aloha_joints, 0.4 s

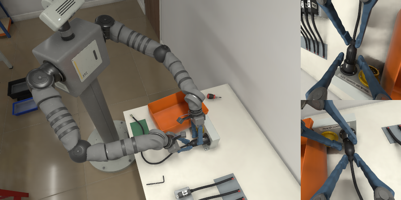R joints 63 27 -73 76 -126 50 -15, 718 -35 66, 48 52 -71, 73 -68 0, 19. L joints 75 10 -78 51 -125 73 -115, 750 15 84, 31 -30 -90, -66 61 -44, 48. Camera 822 -517 1110, -33 50 -80, 86 50 -5
[1.317, 0.181, -1.366, 0.887, -2.179, 1.276, -2.005, 0.39, 1.096, 0.472, -1.274, 1.325, -2.201, 0.871, -0.261, 0.16]

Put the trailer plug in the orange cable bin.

[1.276, 0.073, -1.354, 0.680, -2.149, 1.192, -2.085, 0.39, 1.095, 0.473, -1.274, 1.327, -2.203, 0.869, -0.259, 0.00]
